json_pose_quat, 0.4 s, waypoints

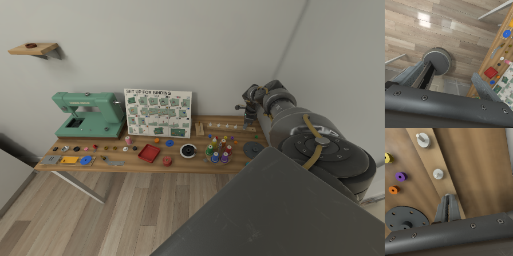R 409 -750 41, 0 0 -100, 57 -82 0, 5. L 380 280 481, 0 0 -100, 78 -62 0, 110. Base. Camera 112 -50 746, 53 -43 -73, -63 -78 0
{"right": {"position": [0.409, -0.750, 0.041], "rotation": [0.002, -0.954, -0.300, 0.000], "gripper": 0.005}, "left": {"position": [0.380, 0.280, 0.481], "rotation": [0.000, 0.900, 0.436, 0.000], "gripper": 0.110}, "base": [0.000, 0.000, 0.000]}

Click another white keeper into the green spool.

{"right": {"position": [0.409, -0.750, 0.045], "gripper": 0.000}}
